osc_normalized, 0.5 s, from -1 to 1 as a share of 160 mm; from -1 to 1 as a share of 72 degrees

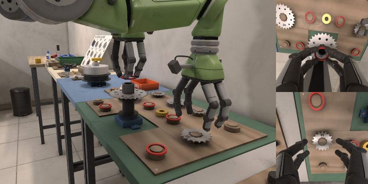R 454 -188 65, -1 0 -100, 0 100 0, 76, tips 19 -46 147, 18 46 146, -18 46 146, -18 -46 147. L 362 0 147, 0 0 -100, 9 -100 0, 16, tips 19 14 146, 18 -18 146, -18 -18 146, -18 18 146. Base. Camera 104 -527 245, 47 85 -25, 88 -48 1

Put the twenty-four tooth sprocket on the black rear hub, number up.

[-0.002, -0.001, -0.033, 0.000, 0.000, 0.000, -0.23, 0.000, 0.000, 0.000, 0.000, 0.000, 0.000, 0.000, 0.000, 0.000, 0.000, 0.000, 0.000, -0.002, -0.007, -0.027, 0.000, 0.000, 0.000, 0.98, 0.000, 0.000, 0.000, 0.000, 0.000, 0.000, 0.000, 0.000, 0.000, 0.000, 0.000, 0.000, 0.000, 0.000, 0.000]
